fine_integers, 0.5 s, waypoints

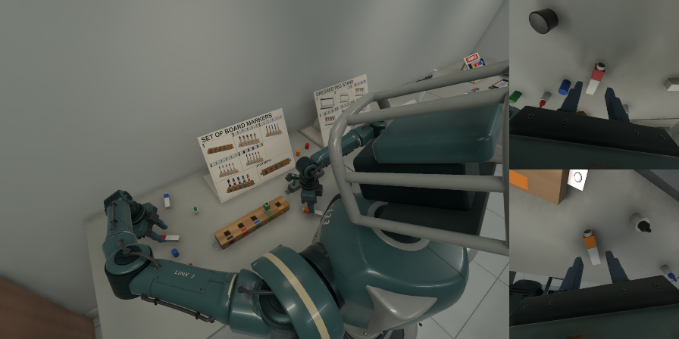R 318 -167 52, -22 -17 -96, 59 -80 1, 42. L 526 386 53, -18 -32 -93, 87 -49 0, 42. Base. Camera -17 331 811, 59 -38 -71, -54 -84 0
31785,-16676,5186,28657,9397,-4043,4209,52590,38580,5278,25120,14784,-4731,4237,0,0,0

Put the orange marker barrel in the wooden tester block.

32786,-15768,5391,26890,8702,-8304,4209,52604,38589,5263,25114,14782,-4740,4237,-8,1,1
